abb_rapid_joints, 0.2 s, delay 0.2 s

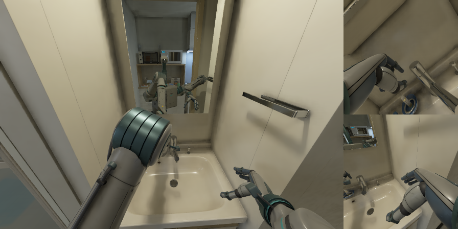R joints 144 56 55 143 39 59 -61, 462 -22 272, 29 64 -72, 95 -30 12, 93, tips 15 -10 122, 21 103 119, 4 105 123, -13 105 119, -28 101 98. L joints 141 -9 -18 106 8 32 0, 662 354 172, 46 22 -86, -78 -36 -51, 1, tips 15 -36 123, 22 -74 123, 5 -30 84, -8 -26 81, -16 -28 72. Torso joints 697. Camera 132 42 651, 81 42 -42, 46 -89 0
T_ROB_R: MoveAbsJ [144.2,56.3,54.7,142.9,39.2,59.1,-60.7], vmax, fine, tool0;
T_ROB_R: g_MoveTo 93.1;
T_ROB_R: Set_thumb [14.8,-9.7,122.0];
T_ROB_R: Set_index [21.3,103.4,119.1];
T_ROB_R: Set_middle [3.9,105.1,122.9];
T_ROB_R: Set_ring [-12.6,105.4,119.5];
T_ROB_R: Set_little [-28.4,101.5,98.4];
T_ROB_L: MoveAbsJ [141.1,-8.8,-18.3,106.4,7.6,31.5,0.4], vmax, fine, tool0;
T_ROB_L: g_MoveTo 0.7;
T_ROB_L: Set_thumb [15.1,-36.2,122.8];
T_ROB_L: Set_index [21.6,-73.5,123.4];
T_ROB_L: Set_middle [5.5,-30.3,83.6];
T_ROB_L: Set_ring [-8.2,-26.4,80.8];
T_ROB_L: Set_little [-16.4,-27.6,72.2];
Set_torso [696.8];

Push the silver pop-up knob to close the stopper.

T_ROB_R: MoveAbsJ [144.1,56.2,54.6,142.8,39.1,59.0,-60.6], vmax, fine, tool0;
T_ROB_L: MoveAbsJ [134.7,-17.5,-13.9,95.7,37.0,33.4,-19.6], vmax, fine, tool0;
T_ROB_L: g_MoveTo 0.0;
T_ROB_L: Set_thumb [13.6,-42.4,121.1];
T_ROB_L: Set_index [21.6,-74.2,123.4];
T_ROB_L: Set_middle [5.8,-28.7,83.2];
T_ROB_L: Set_ring [-8.3,-25.9,78.1];
T_ROB_L: Set_little [-15.6,-28.3,73.6];
